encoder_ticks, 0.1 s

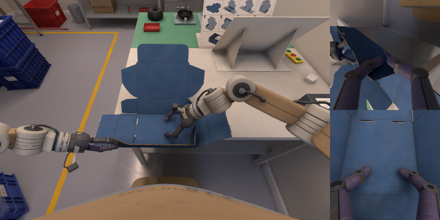R joints 53 24 -66 95 -61 -12 142, 358 -7 817, 1 65 -76, 100 -2 0, 49, tips 0 -34 145, 0 32 146. L joints 73 72 -119 123 -10 9 44, 268 186 834, 14 -80 -59, -9 58 -81, 5, tips 0 11 146, 0 -10 146. Torso joints 480. Base. Head 0 56. Camera 91 2 1337, 56 0 -83, 0 -100 0
2652,2325,1296,3133,1351,1909,3660,49,0,-34,145,0,32,146,2875,2871,691,3446,1930,2154,2545,5,0,11,146,0,-10,146,480,0,0,2048,2048,2686

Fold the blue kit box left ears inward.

2648,2323,1291,3126,1352,1903,3655,50,0,-34,146,0,33,146,2936,2779,733,3379,1849,2219,2590,5,0,11,146,0,-11,146,480,0,0,2048,2049,2686
